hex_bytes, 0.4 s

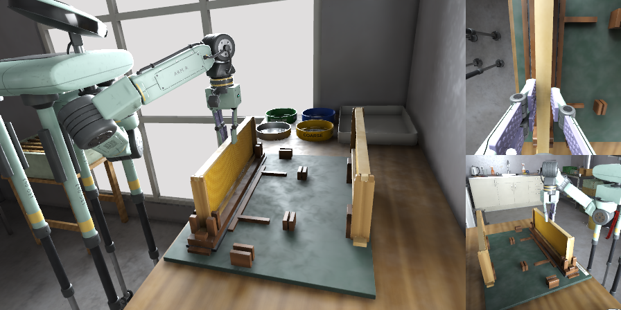R -44 313 829, 1 100 0, 95 -1 -32, 19. Base. Camera 514, -4 41 91, 99 10 0

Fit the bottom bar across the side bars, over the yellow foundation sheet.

7FD7FE7FC8017FC805AE1800800800
